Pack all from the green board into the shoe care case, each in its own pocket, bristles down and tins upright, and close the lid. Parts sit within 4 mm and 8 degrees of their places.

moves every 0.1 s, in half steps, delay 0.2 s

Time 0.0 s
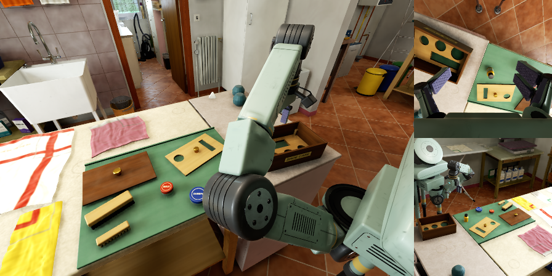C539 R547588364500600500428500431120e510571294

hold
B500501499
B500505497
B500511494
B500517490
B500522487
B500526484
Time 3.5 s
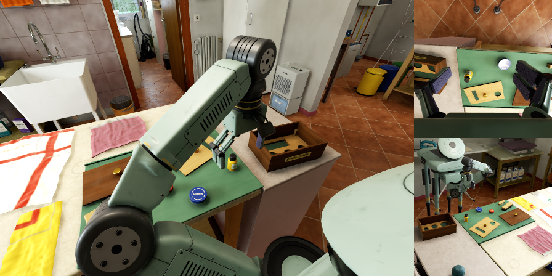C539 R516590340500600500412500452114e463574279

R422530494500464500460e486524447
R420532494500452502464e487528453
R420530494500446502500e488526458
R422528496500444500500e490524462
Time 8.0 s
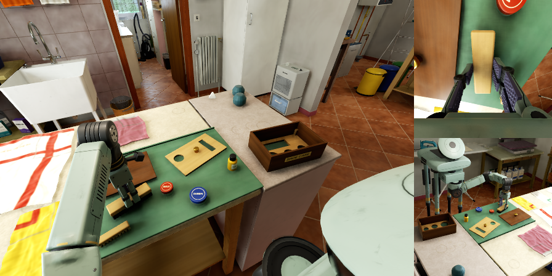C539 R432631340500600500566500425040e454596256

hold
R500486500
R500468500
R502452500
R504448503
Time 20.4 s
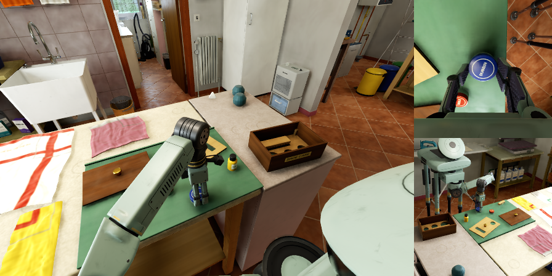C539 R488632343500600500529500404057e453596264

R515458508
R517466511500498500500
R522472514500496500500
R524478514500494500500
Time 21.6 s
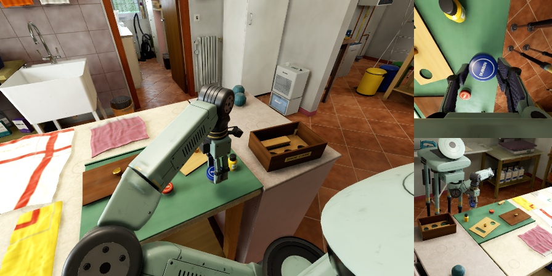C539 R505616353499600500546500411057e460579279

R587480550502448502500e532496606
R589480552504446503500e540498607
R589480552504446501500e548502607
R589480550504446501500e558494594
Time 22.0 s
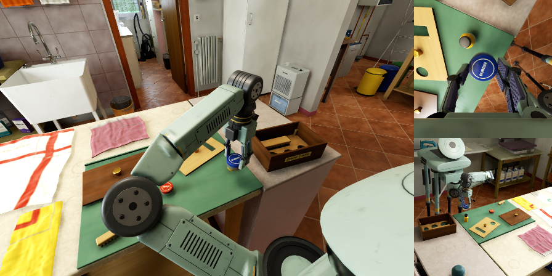C539 R522612363497600499575502433057e465577301

R589480552504448503500e568490585
R587480550504450503500e573494580
R584482547504458501500e572496572
R576484542504468501500e571490553
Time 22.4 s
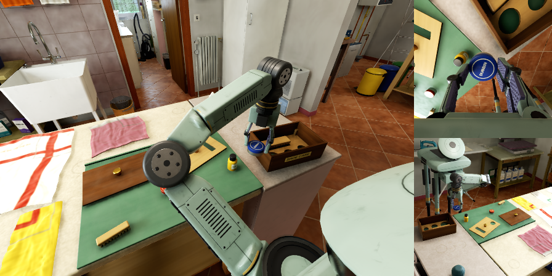C539 R542607375495600500595505468057e478576322

R559488536504482501500e556498543
R546492527502490500500e544512541
R533502521e530512529
R524512516e519508519
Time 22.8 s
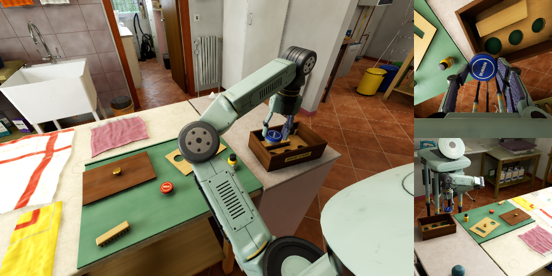C539 R559604385494600500600506492057e493575336

R517518511
R509520505
R504516501
R500510500
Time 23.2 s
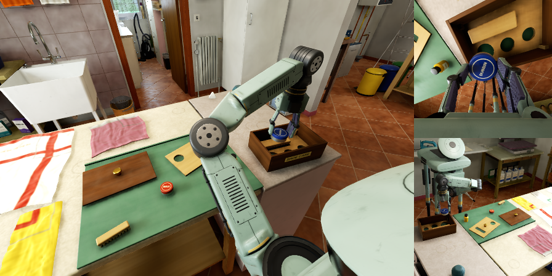C539 R565606389494600500600506494057e498577341

hold
R500502500500498500500
R500500500
hold
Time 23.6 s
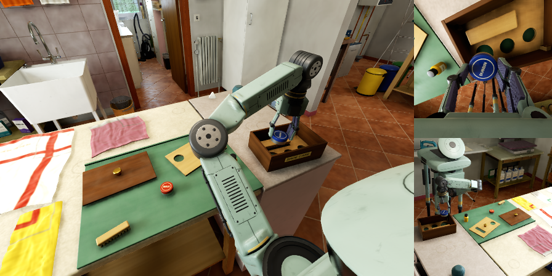C539 R565608389494600500600506494057e498578342

hold
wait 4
R500518500
R500538500
R498554500
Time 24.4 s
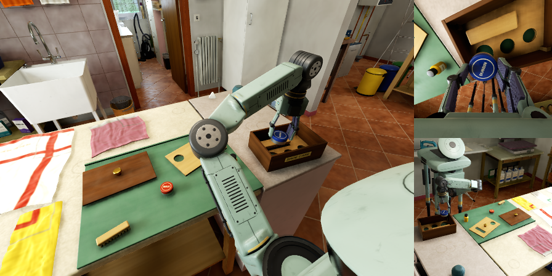C539 R565608389494600500600506495057e498578342

R498558500
R500562500
R500560500
R500548500
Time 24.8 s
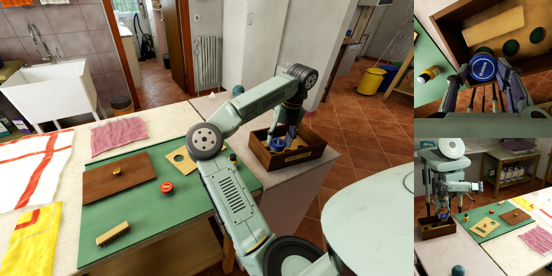C539 R565619389494600500600506495057e495582343

R500534500
R500524500
R500518500
R500514500
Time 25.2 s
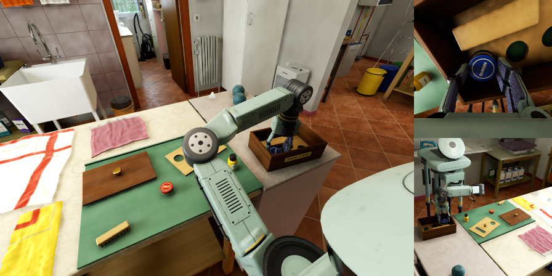C539 R565630389494600500600506495057e492587344

R500512500
hold
hold
R500506500500502502510
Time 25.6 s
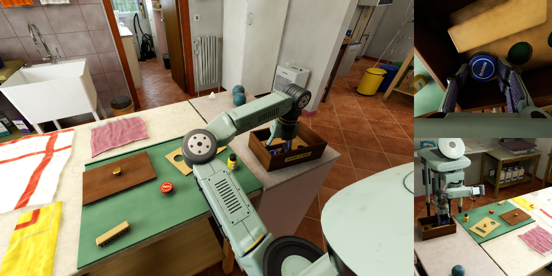C539 R565633389494600500600506495057e492588344

R500506500500502502505
R500504500
hold
R500488500
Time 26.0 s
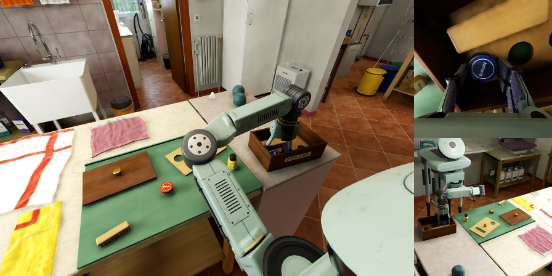C539 R565634389494600501600506494063e492588344

R500468500
R500446500
R500428498
R498430498e517476495
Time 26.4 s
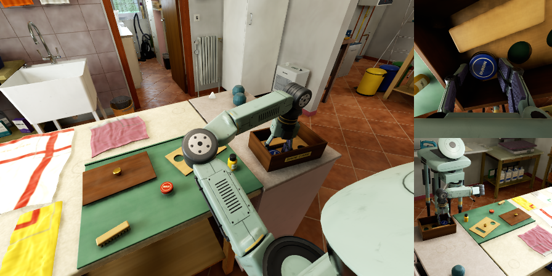C539 R565631389494600500600507494063e492587344

R496442499
R490458498
R485466494
R475476490500500500497
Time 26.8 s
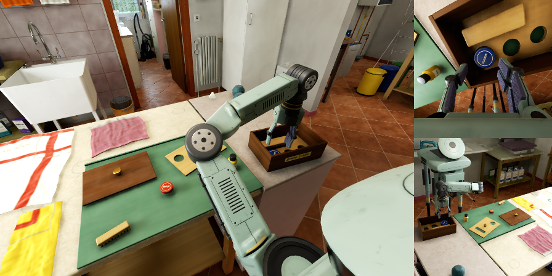C539 R564616389494600501600506494063e495582342

R467484489
R457492487
R448500484
R433506477498498500500
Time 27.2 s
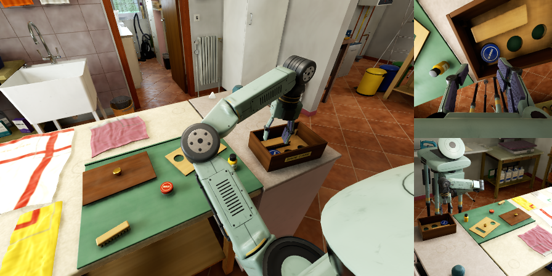C539 R559610387494600501600506494060e492579339

R414508468498500498500
R400508464
R396508464500500498500e426534440
R398510466e433532437
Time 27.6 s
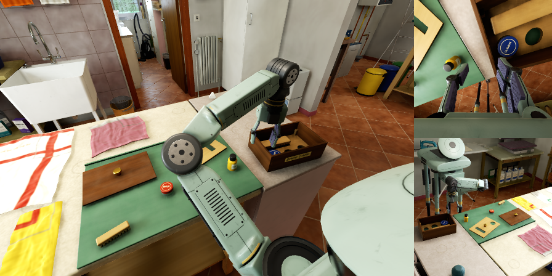C539 R545611381495600500600505495060e480582330

R396510466498500498500e440510416
R398510464e449508413
R394508463e456506408
R394510465498500498500e464504407
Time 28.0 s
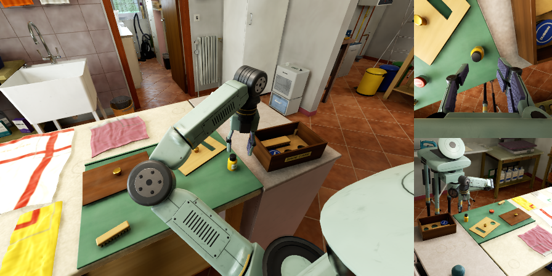C539 R519613372497600501600503494060e462588309

R398508464e472500407
R398510464e480500410
R400510466500500498500e482510420
R396510466e490502420
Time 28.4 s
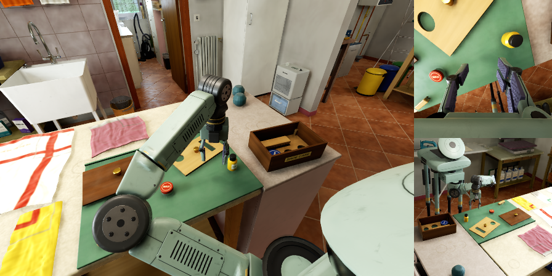C539 R499615365498600500600502494060e457589293

R396508464e495504428
R408506466e499502441
R419508473498500500500e504492448
R435512478e504494462
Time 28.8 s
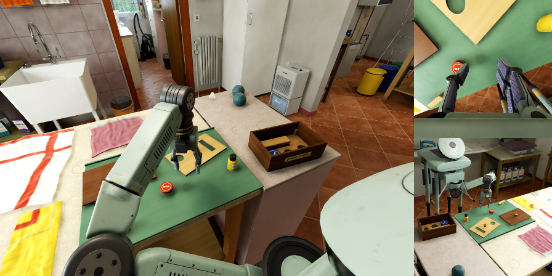C539 R474617356500600501600500494060e454591273

R456516485
R473522492
R484526496
R492522497
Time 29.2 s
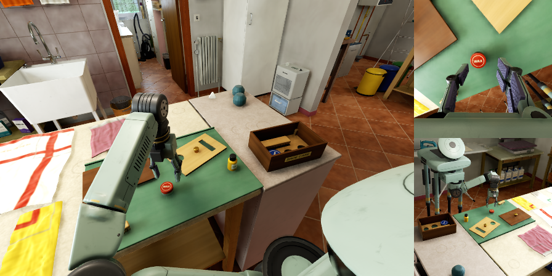C539 R462620352501600500600499494060e455591267

R498514500
R500508500
hold
hold
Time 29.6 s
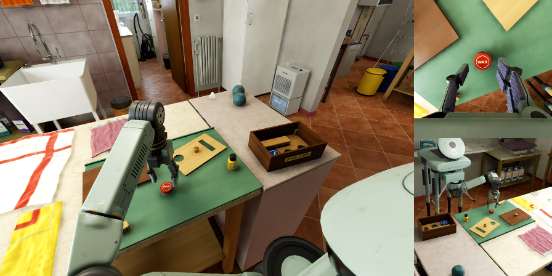C539 R460625351500600500600500494060e454593266

hold
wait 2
R500516500
R498532502
R498536502
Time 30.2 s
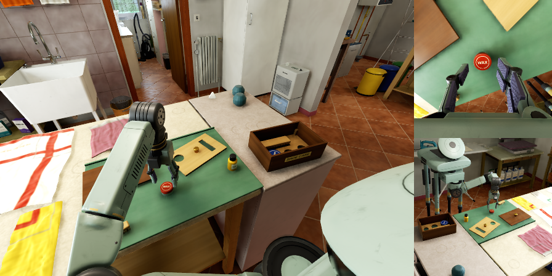C539 R460625351500600500600500494060e454593266

R500532500500498500480
R500522500
R500512500
R500506500
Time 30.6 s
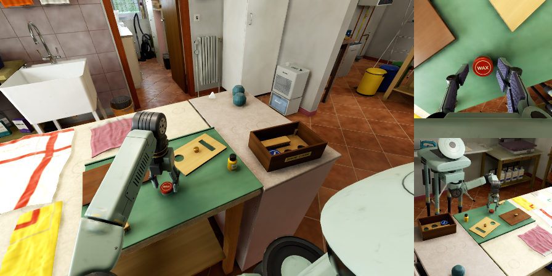C539 R460633351500600500600500495054e452597265

hold
hold
hold
R500502500500502500496
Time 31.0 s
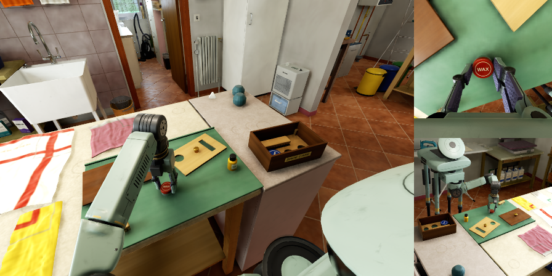C539 R460633351500600500600500495043e452597265

hold
hold
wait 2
R500486500
R502468500
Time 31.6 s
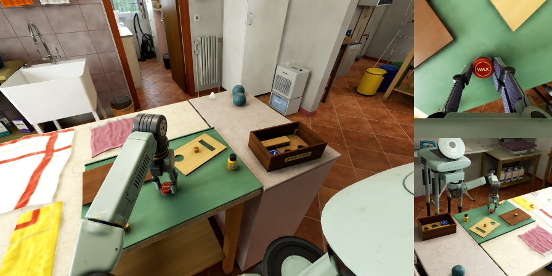C539 R460633351500600500600500494043e452597265

R504456501
R508454503
R512456504
R517458507
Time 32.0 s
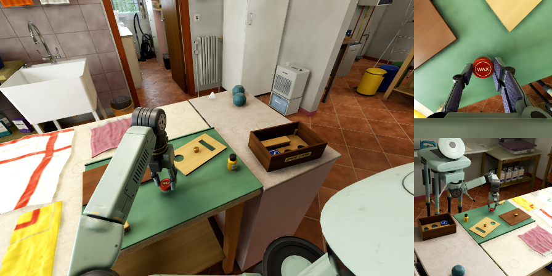C539 R460628351500600500600500494043e453594266

R523462508
R527468508
R533472511
R534478513
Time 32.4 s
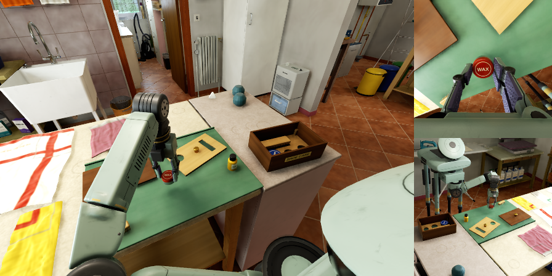C539 R464619352500600500600500494043e455589268

R538484514
R544486515
R552490518
R561494522
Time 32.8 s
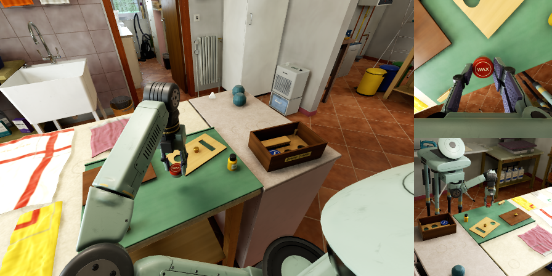C539 R471613355500600500600500494043e457585272

R579494526
R596494531
R602494534e511494571
R604492534e514498577
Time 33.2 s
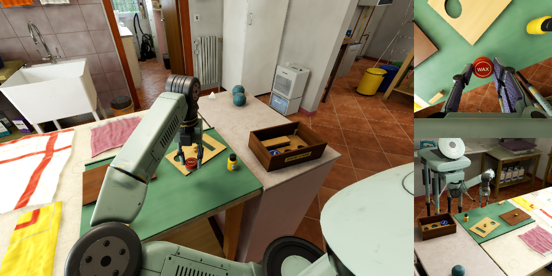C539 R486612360500600500600500494043e459580279

R606492537e519500584
R604492536500498498500e525500585
R604494536e531504590
R604494536e538504591
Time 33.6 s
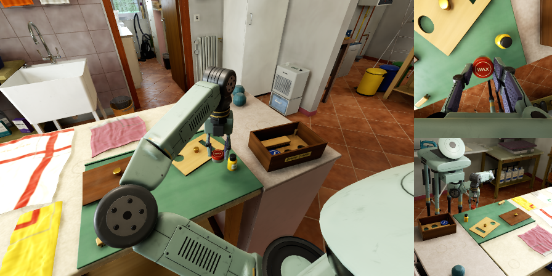C539 R508610368499600500600501494043e463578296

R602494534e548496582
R606492535e555502588
R606492537e562500583
R604494536e570494572
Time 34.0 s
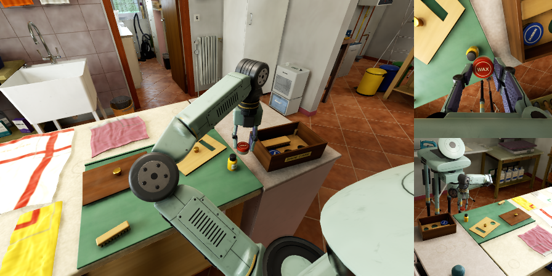C539 R531609376500600499600500495043e472578316

R602492534e572506574
R604492536e580506573
R606496537e586496558
R604494534e590490546
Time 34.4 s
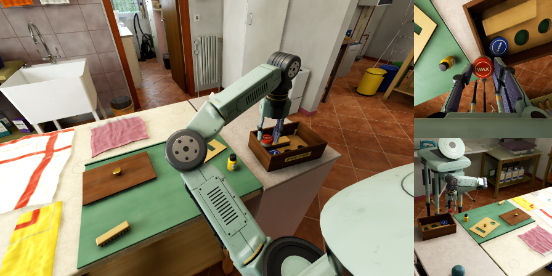C539 R554607384500600499600500495043e487578334

R590494530
R571496525
R546504517
R527512510
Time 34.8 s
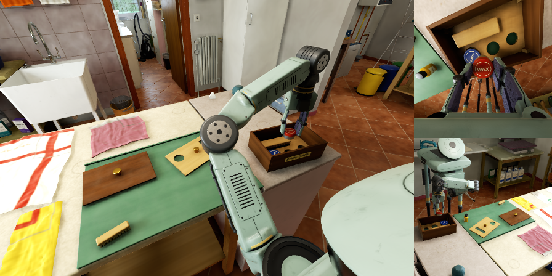C539 R577606392500600499600500495043e507577345

R509514505
R502510502
hold
hold
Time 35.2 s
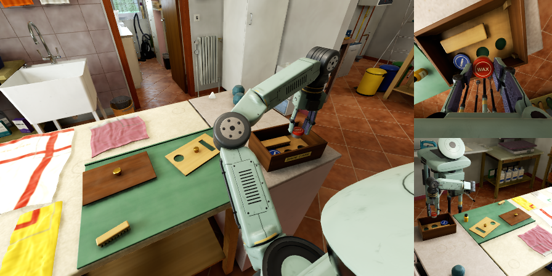C539 R584608395500600500600500495043e513578348

R498500500
hold
hold
hold
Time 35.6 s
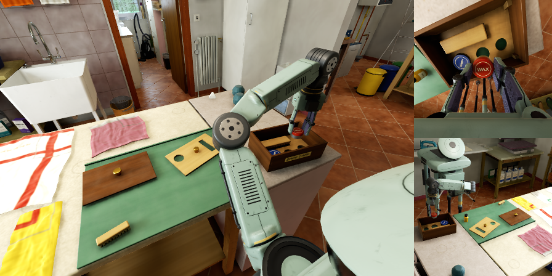C539 R583608395500600500600500495043e512578348

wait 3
R500518500
R500540500
R500556500
R500560500
R500562500
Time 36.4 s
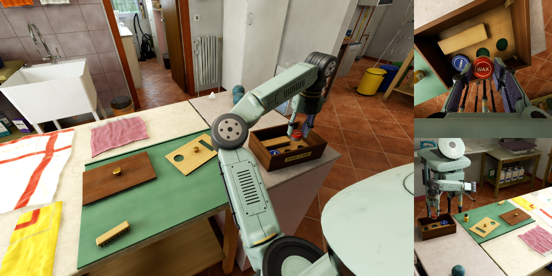C539 R583612395500600500600500495043e511580349

R500560500
R500550500
R500536500
R500526500
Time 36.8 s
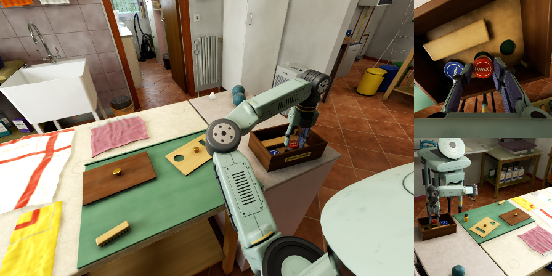C539 R583626395500600500600500495043e507585350

R500520500
R500516500
R500512500
hold
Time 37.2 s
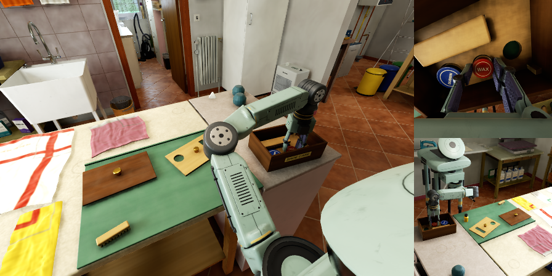C539 R584633395500600500600500495043e506588351

hold
R500506500500500500510
R500506500500500500505
hold
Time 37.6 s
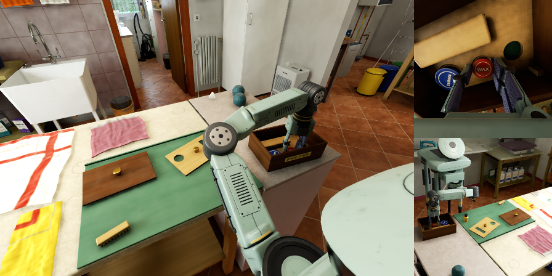C539 R584633395500600500600500495043e506588351

hold
R500488500
R500468500
R500446500
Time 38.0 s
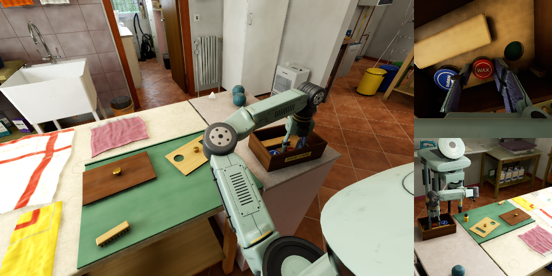C539 R583634395500600500600500495048e505588352

R500430500
R498430500
R496442497500502500500
R490460496
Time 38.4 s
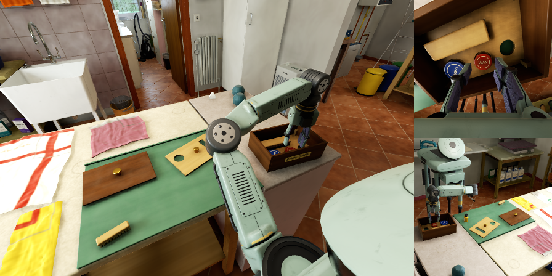C539 R583622395500600500600500495048e508584350

R483472495500504500500
R473480494500506500505
R465488492500508500500
R453496489500514500500
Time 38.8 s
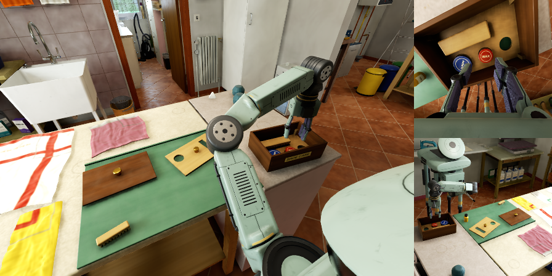C539 R581613394501600500600499493048e508580348

R440500485500520500500e448514484
R426500480500528500500e439520478
R416500479500534502500e433522473
R414500479500534502500
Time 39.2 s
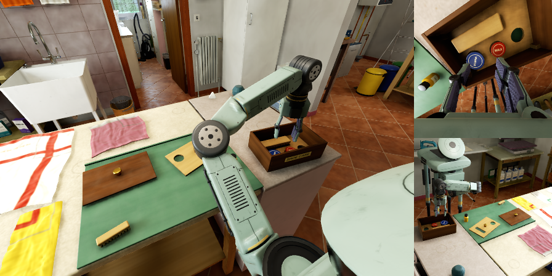C539 R569612391501600500598499480053e499581344

R412502478500534502500
R413502476498536500500
R411500476498538502500e440516454
R412500478500532502500e446502445
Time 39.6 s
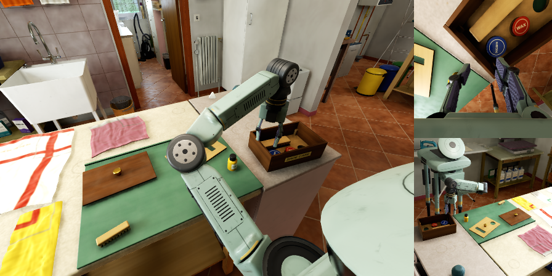C539 R550612386500600501589500455053e485586337

R411500476500528502500e448494433
R418500479498522500500e457492437
R432500483498512500500e467500452
R452506486500506502500
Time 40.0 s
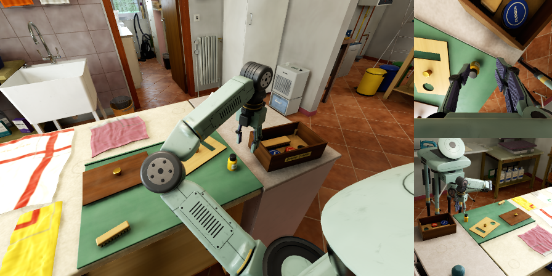C539 R530612380500600501576500435053e471588325

R471512491500502502500
R484514498
R494512499
R498508500
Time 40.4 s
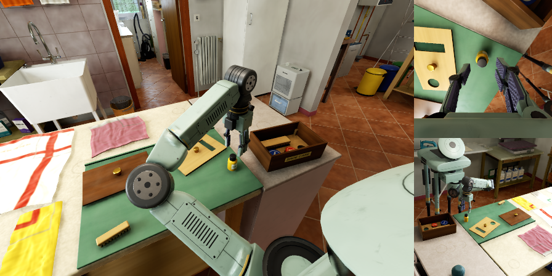C539 R521614377500600500573500432053e465589317

hold
hold
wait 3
R500516500
R500532500
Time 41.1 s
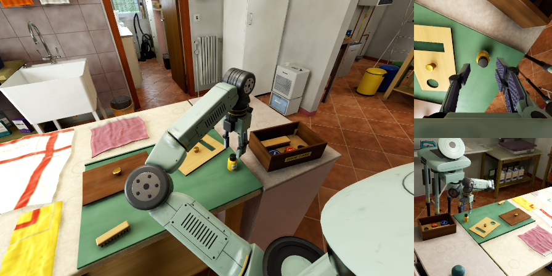C539 R520615377500600500573500432053e465590316

R500548500e491500482
R500556500e491494478
R500548500
R500534500500500500479
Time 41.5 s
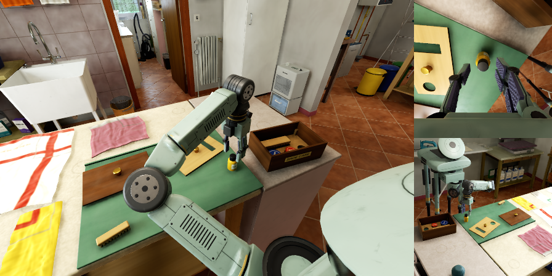C539 R520622378500600500573500432053e463591315

R500520500
R500512500
hold
hold
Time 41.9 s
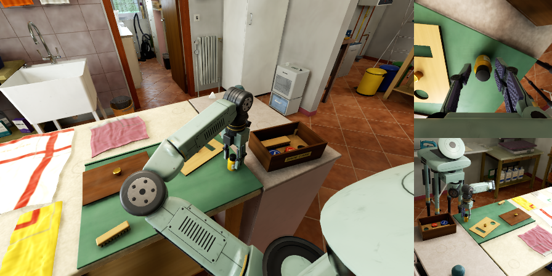C539 R520630378500600500573500432046e462593313

hold
hold
R500500500500500500497
hold
